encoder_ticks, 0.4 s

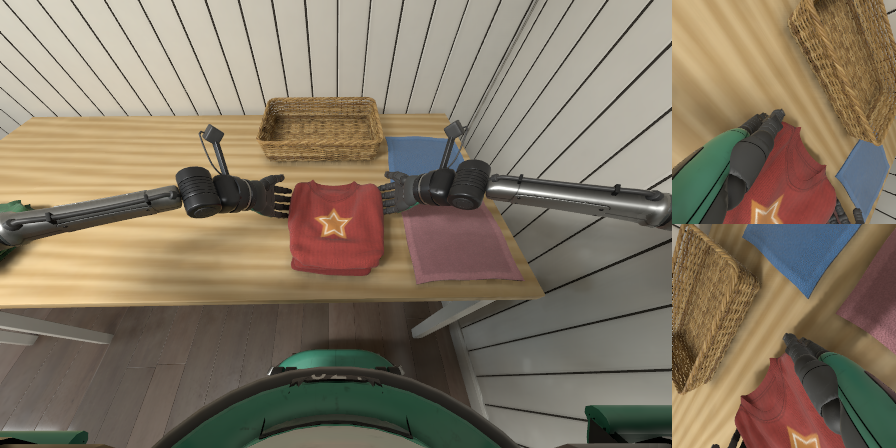R joints 86 63 -103 118 56 -25 157, 500 -67 122, 26 94 -21, 51 -31 -80, 27, tips 55 104 74, 27 144 97, 4 148 108, -18 140 103, -40 123 85. L joints 75 65 -91 122 50 -30 158, 487 69 123, 28 -94 -22, -52 -34 79, 27, tips 55 -104 74, 27 -144 97, 4 -149 107, -18 -140 102, -39 -123 85. Torso joints 258. Base. Head 0 49. Camera 124 0 500, 57 0 -82, 0 -100 0
3024,2761,878,3394,2682,1762,3834,27,55,104,74,27,144,97,4,148,108,-18,140,103,-40,123,85,2897,2790,1009,3438,2619,1705,3841,27,55,-104,74,27,-144,97,4,-149,107,-18,-140,102,-39,-123,85,258,0,0,2048,2047,2602

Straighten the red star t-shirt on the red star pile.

3022,2778,857,3377,2735,1821,3773,24,56,104,75,27,144,97,3,142,113,-18,139,104,-40,124,83,2884,2811,1000,3425,2650,1768,3805,27,56,-104,75,27,-144,97,3,-149,107,-16,-138,104,-39,-123,85,258,0,0,2048,2047,2601
